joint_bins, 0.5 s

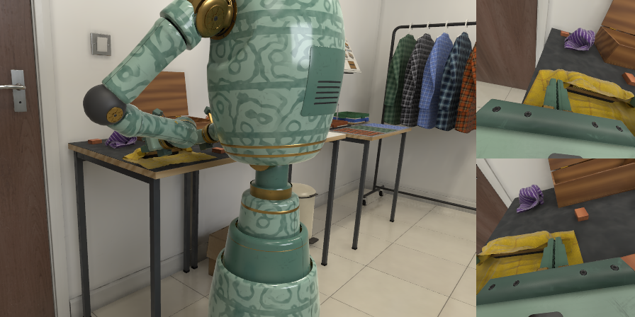R joints 48 14 -109 103 12 -121 -33, 400 -13 842, 92 1 -38, 1 -100 0, 2. L joints 30 44 -89 118 -15 -94 -52, 399 166 843, 92 0 -38, 1 -100 0, 1. Torso joints 359. Base. Camera -625 868 1094, 64 -73 -22, -75 -67 4

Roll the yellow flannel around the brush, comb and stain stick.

128 128 128 128 128 128 128 60 128 128 128 128 128 128 128 61 128 128 128 128
